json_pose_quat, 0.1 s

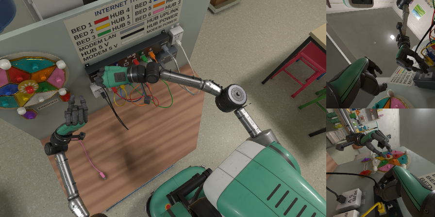R 689 180 358, 65 37 -66, -2 88 47, 1, tips 15 35 124, 16 57 126, 7 45 63, -10 43 56, -22 42 51. L 631 284 418, 71 -47 52, 70 51 -50, 17, tips 15 -24 124, 15 -69 126, 7 -43 74, -10 -40 66, -21 -39 59. Base. Camera 237 261 1099, 28 -29 -92, -55 -83 9
{"right": {"position": [0.689, 0.180, 0.358], "rotation": [0.338, 0.077, 0.909, 0.231], "gripper": 0.001, "thumb": [0.015, 0.035, 0.124], "index": [0.016, 0.057, 0.126], "middle": [0.007, 0.045, 0.063], "ring": [-0.010, 0.043, 0.056], "little": [-0.022, 0.042, 0.051]}, "left": {"position": [0.631, 0.284, 0.418], "rotation": [0.719, -0.011, 0.489, -0.494], "gripper": 0.017, "thumb": [0.015, -0.024, 0.124], "index": [0.015, -0.069, 0.126], "middle": [0.007, -0.043, 0.074], "ring": [-0.010, -0.040, 0.066], "little": [-0.021, -0.039, 0.059]}, "base": [0.000, 0.000, 0.000]}

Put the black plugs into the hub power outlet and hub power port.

{"right": {"rotation": [0.335, 0.076, 0.910, 0.232], "gripper": 0.000, "thumb": [0.016, 0.044, 0.121], "index": [0.018, 0.047, 0.123], "ring": [-0.011, 0.042, 0.056]}, "left": {"thumb": [0.015, -0.025, 0.124], "index": [0.015, -0.069, 0.125], "middle": [0.007, -0.043, 0.073], "ring": [-0.010, -0.040, 0.065], "little": [-0.021, -0.039, 0.058]}}
